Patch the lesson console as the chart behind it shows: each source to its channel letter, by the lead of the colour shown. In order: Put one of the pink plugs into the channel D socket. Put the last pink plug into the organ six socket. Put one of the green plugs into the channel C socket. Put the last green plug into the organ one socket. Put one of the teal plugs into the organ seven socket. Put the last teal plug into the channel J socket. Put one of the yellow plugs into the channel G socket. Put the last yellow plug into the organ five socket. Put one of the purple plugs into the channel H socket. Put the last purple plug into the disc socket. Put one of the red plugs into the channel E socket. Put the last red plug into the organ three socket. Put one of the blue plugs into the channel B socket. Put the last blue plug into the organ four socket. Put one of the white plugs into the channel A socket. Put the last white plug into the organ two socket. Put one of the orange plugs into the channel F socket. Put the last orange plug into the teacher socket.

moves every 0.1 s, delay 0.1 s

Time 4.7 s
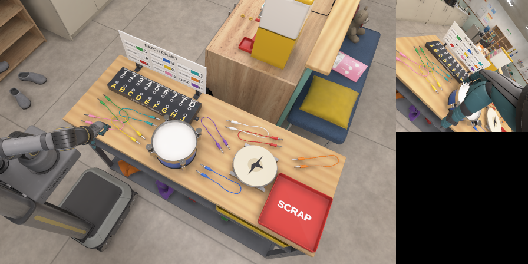C563 R405736366500600500547500588061t513489603i513589604m505537563e318698333

B509510496
hold
hold
hold
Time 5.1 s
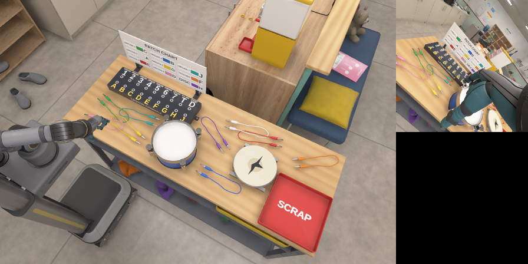C563 R403736371500600500548500588061t513489603i513589604m505537563e316698339

hold
hold
hold
R499498505500499500500
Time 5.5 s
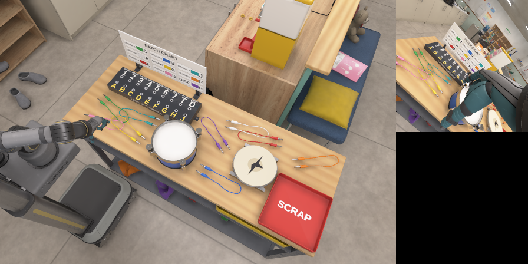C563 R403736370500600500548500588061t513489603i513589604m505537563e316698339

R495495514499498500500e496495509
R489492526499496500500e493490519
R484492541498494502500e492486531
R479498554498491504500e494483540
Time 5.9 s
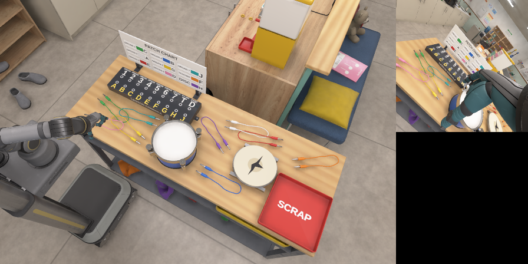C563 R401734375500600499546500589061t513489603i513589604m505537563e315697341

R476509566498489509500e499483549
R474524574498488514500e506484555
R474541576500489520500e516488558
R473554574503490525500e526493556
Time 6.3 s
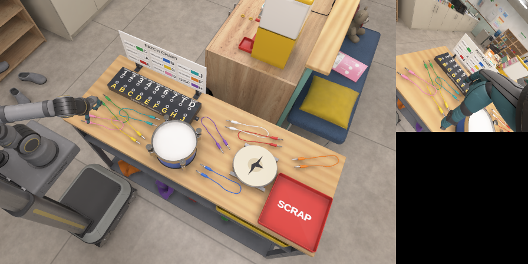C563 R393737396491600496535507593061t513489603i513589604m505537563e314691355

R472563568507492529500
R471565560510495532500
R471560551513498533500e544507532
R473551542514500531500e543510522
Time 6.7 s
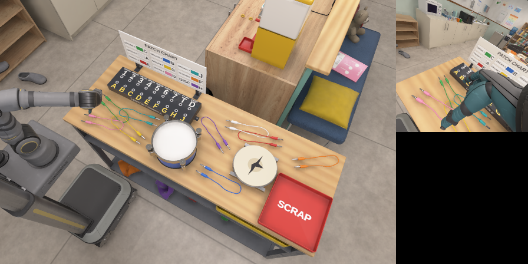C563 R383757418460592500524510597061t513489603i513589604m505537563e323690372

R476539534515502527500e540511511
R481528526514503523500e533510505
R487516518510503516500
R493508510506502509500
